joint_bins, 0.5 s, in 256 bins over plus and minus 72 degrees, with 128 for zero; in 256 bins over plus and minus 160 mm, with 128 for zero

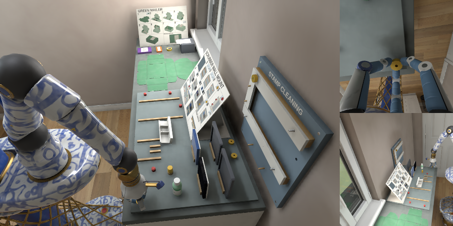R joints 37 29 15 127 -16 24 120, 399 -144 44, 3 0 -100, -62 -78 -2, 20, tips 0 -19 145, 16 9 146, -15 8 146. Torso joints 591. Base. Camera 514 -517 801, 3 74 -67, 100 -8 -4

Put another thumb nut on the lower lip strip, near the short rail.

148 111 154 138 133 114 103 9 128 130 127 125 127 126 130 127 126 128 128 128 128
